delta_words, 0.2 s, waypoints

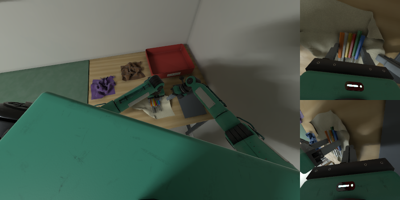R 135 753 408, -63 77 -13, 75 64 16, 2. L 33 756 396, -1 100 0, 98 1 21, 69. Base. Head 18 62. Camera 780, 0 88 47, 100 0 0

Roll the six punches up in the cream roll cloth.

R up 1 away 1 tipright 1 close 1 L up 1 cw 1 close 1 E499500
